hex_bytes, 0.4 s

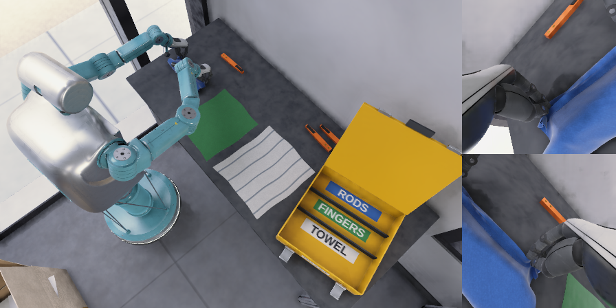R -194 1315 954, -5 100 -4, 72 6 70, 0, tips 16 48 121, 27 52 124, 4 53 124. L -308 1315 1106, -5 100 -3, -82 -6 -57, 0, tips 14 -45 124, 22 -49 125, 5 -45 124. Base. Camera 1339, -4 92 39, 100 4 0

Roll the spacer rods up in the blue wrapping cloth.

80283B7FD7C77F581DEE67D763D8A581793A8618008F08377FC7CF7FC8267F87FFFAD7D49E78AF82866E8837EC6AF856800800800
